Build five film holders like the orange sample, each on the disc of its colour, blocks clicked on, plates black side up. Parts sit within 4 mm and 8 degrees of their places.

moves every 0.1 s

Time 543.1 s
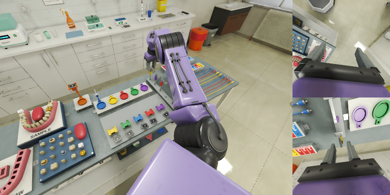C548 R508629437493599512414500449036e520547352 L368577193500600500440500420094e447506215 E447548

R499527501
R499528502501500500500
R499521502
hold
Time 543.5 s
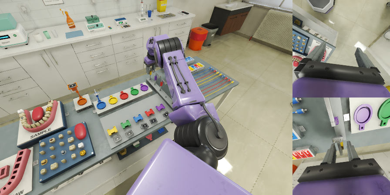C548 R508637438493599512414500449036e520552353 L368577193500600500440500420094e447506215 E447548

R500504500
R500500499500500500464
hold
hold
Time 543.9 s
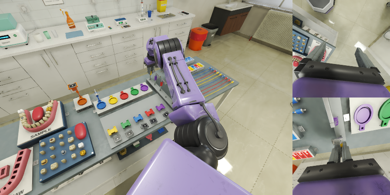C548 R508637438493599512414500449012e520553353 L368577193500600500440500420094e447506215 E447548

hold
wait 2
R500490499
R500478498
R498462496
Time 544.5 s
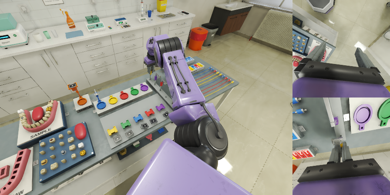C548 R508635438493599512414500449012e520551353 L368577193500600500440500420094e447506215 E447548

R492453491
R476458481499500500500
R458469470498500499500
R444484463
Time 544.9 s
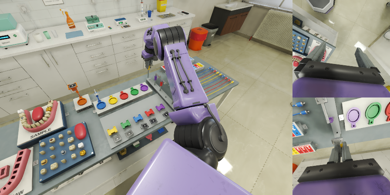C548 R502622433493599512414500449012e517541348 L367577193500600500440500420094e447506215 E447548

R436493459
R434497458e462481474
R434498457499500500500
R435499457498500500500
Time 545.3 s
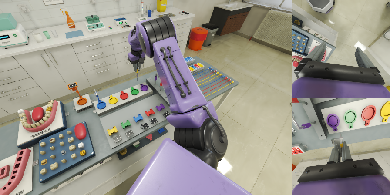C548 R482621421494599511414501449012e507533340 L368577193500600500440500420094e447506215 E447548

R434499457
R434499458498500499500
R434499458
R435500458
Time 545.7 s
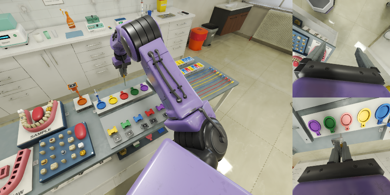C548 R461620407495599509414500449012e496532332 L368577193500600500440500420094e447506215 E447548

R436499459499500500500
R445499464499500500500
R457499471
R473500482499500500500
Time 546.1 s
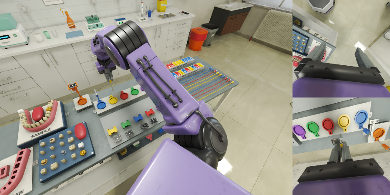C548 R445620397496600509414501449012e488533326 L368577193500600500440500420094e447506215 E447548

R487500491
hold
hold
hold
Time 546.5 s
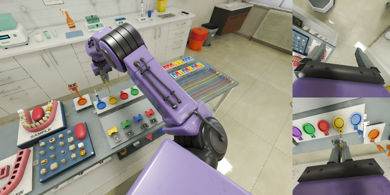C548 R440620393496600508414500449012e486534325 L368577193500600500440500420094e447506215 E447548

hold
R500512500
R500524501
R500534501500499500500
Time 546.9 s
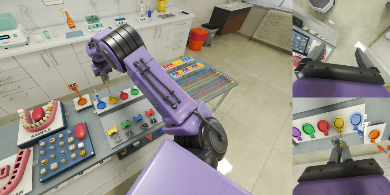C548 R440623393496600508414500449012e486535326 L368577193500600500440500420094e447506215 E447548

R500535501
R500533500
R500529500
R500523499
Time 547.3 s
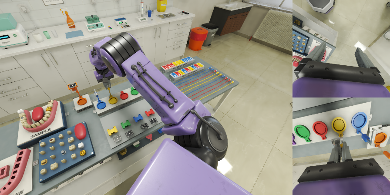C548 R440632393495600508414500449012e484540327 L368577193500600500440500420094e447506215 E447548

R500515500500500501524
R500509500
hold
hold
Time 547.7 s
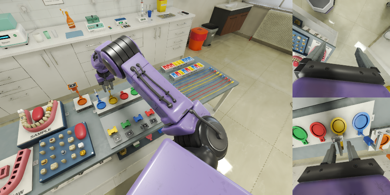C548 R440637394495600508414499449036e484542329 L368577193500600500440500420094e447506215 E447548

hold
hold
R501487499e499493494
R501473500
R500457500
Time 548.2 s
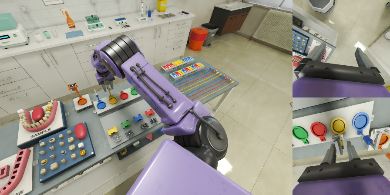C548 R440635393495600508414499449036e484541327 L368577193500600500440500420094e447506215 E447548

R503448500501500500500
R518452502
R537462505
R555478509501500500500
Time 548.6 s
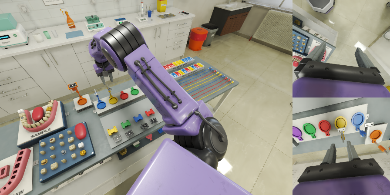C548 R444620394494599509414500449036e488532325 L368577193500600500440500420094e447506215 E447548

R566489511
R571497511
R572500511
R572501510501500500500
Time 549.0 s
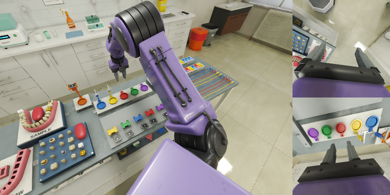C548 R465618398494599510414500449036e498523325 L367577193500600500440500420094e447506215 E447548

R572500511
R572500511
R572500511501501500500e534489507
R572501511e534491507
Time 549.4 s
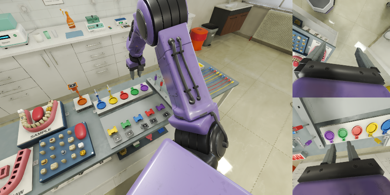C548 R487618401494599511414500449036e510518327 L368577193500600500440500420094e447506215 E447548

R572501511e535493507
R572501511501500500500e537495508
R572502511e537497509
R567508510e535502511
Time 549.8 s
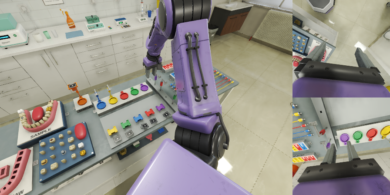C548 R510618405493599512414500449036e521516330 L368577193500600500440500420094e447506215 E447548

R560517509e531507514
R541526506
R523529503
R508523501
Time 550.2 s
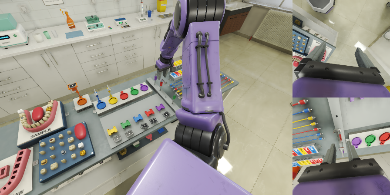C548 R525624407493599512414500449036e529519334 L367577193500600500440500420094e447506215 E447548

hold
R500504500501500500500
hold
hold
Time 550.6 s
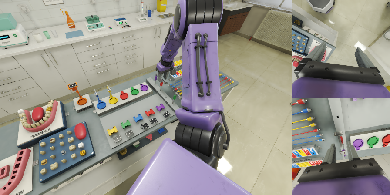C548 R526628407493599512414500449036e530520336 L368577193500600500440500420094e447506215 E447548

R500500500
R499505500
R499515501
R499524501
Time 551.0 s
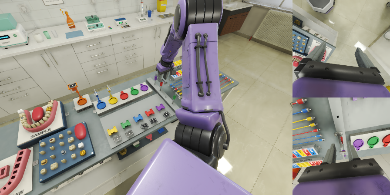C548 R526629407493599512414500449036e530521336 L368577193500600500440500420094e447506215 E447548

R499529501
R500525501
R500516501
hold
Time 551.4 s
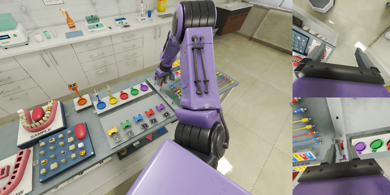C548 R526637408493599512414500449036e530525340 L367577193500600500440500420094e447506215 E447548

hold
R500500499500501500464
hold
hold
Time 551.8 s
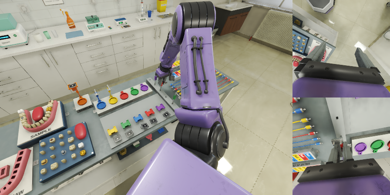C548 R526637408493599512414500450012e530525340 L368577193500600500440500420094e447506215 E447548

hold
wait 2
R500490500
R500478499
R499463498
